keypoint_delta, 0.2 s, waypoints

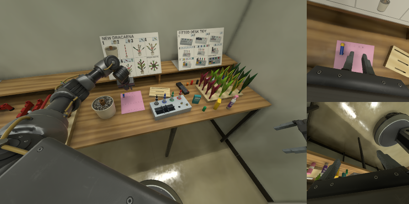R 610 497 224, -39 91 16, -37 0 -93, 110. L -186 540 644, 0 90 44, 99 -8 15, 25. Base. Head 22 47. Camera 629, 0 73 68, 100 0 0

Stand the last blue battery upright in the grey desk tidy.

R500500500 L456517529491518466483512458 B500500500 E500500
